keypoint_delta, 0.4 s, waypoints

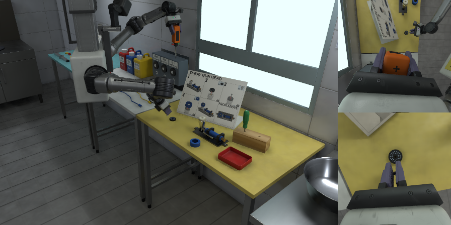R -16 815 1593, 47 84 27, 50 0 -87, 9. L 43 370 1872, 28 82 -51, -88 0 -48, 42. Base. Camera 884, 0 46 89, 100 1 0

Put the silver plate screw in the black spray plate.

R523510512505500492496500508 L500499500514500508486500493 B500500500
